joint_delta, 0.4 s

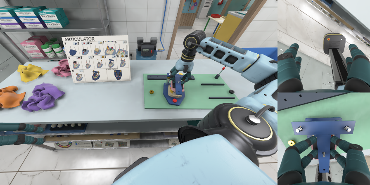R joints 89 101 -83 113 -87 96 -33, 350 -476 118, -1 0 -100, -71 -71 0, 30, tips 19 -23 130, 19 23 131, -19 24 131, -19 -23 131. L joints 125 65 -101 128 -65 98 -27, 350 216 214, 0 0 -100, 0 -100 0, 112, tips 19 66 131, 19 -66 131, -19 -66 131, -19 66 131. Torso joints 676. Base. Head -33 50. Camera 117 -43 512, 54 -35 -76, -55 -84 0

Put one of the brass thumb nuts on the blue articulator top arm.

R503498506498503509500508t500496500i500504500m500503500r500496500
